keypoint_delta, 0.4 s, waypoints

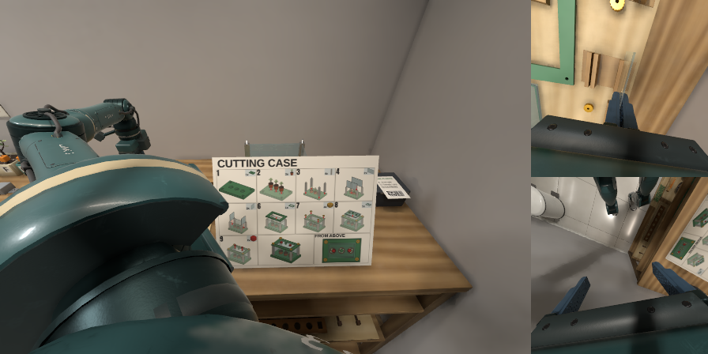R 315 156 -4, 0 100 0, -61 0 80, 110. L -438 424 594, -1 100 0, -4 0 100, 2. Base. Head 53 38. Camera 539, 0 62 78, 100 0 0

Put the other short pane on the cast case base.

L500486500500501496500501505 B500500500
